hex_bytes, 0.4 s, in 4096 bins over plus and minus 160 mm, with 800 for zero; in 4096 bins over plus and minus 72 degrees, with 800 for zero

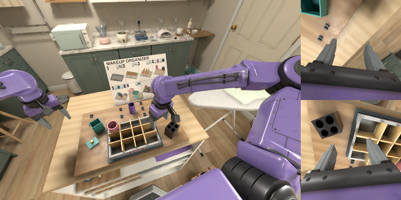R 44 444 294, -1 100 1, -77 -1 -64, 73. L -415 420 279, 0 100 0, -72 0 -70, 66. Base. Camera 586, 0 71 70, 100 0 0

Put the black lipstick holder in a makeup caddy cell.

98565C85E7FC7FD7783208008008008008008004BC800800800
